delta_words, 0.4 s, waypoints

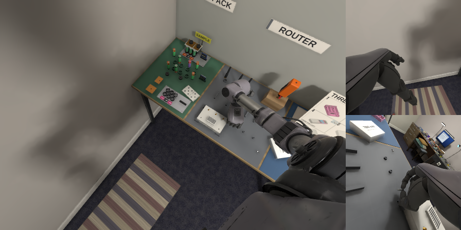R 335 881 298, -3 100 -2, 9 -2 -100, 0, tips 15 35 108, 22 54 109, 5 43 71, -11 40 63, -27 38 57. L -244 692 -223, 1 96 30, 92 11 -37, 96, tips 15 12 123, 26 -105 124, 5 -106 125, -16 -106 122, -40 -102 103. Base. Camera 909, 0 93 36, 100 0 0

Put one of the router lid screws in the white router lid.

R left 10 up 20 away 3 tipnear 1 cw 14 tipright 1 open 1t500501500i500498500m500500501r500500501l500500500 L away 1 tipaway 0 B500500500
